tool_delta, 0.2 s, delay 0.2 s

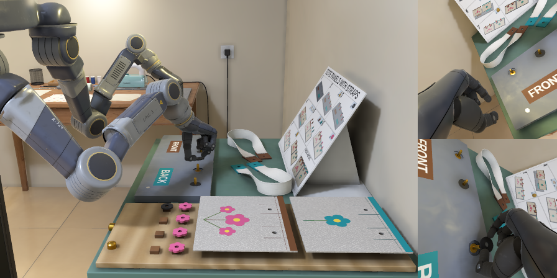R -31 426 1144, 9 99 -8, 68 0 74, 13, tips 18 27 107, 18 65 108, 7 45 62, -10 42 56, -22 42 51. L -132 345 1468, 1 100 0, -100 1 4, 10, tips 16 -29 125, 15 -64 126, 7 -44 74, -10 -41 66, -22 -39 60. Base. Camera 473, 0 30 95, 100 1 0

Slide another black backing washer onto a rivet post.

R504496515500500500487t500503499i501494498m500500500r500500500l501499501 L500500500500500500499t500500500i500500500m500500499r500500499l500500500 B500500500
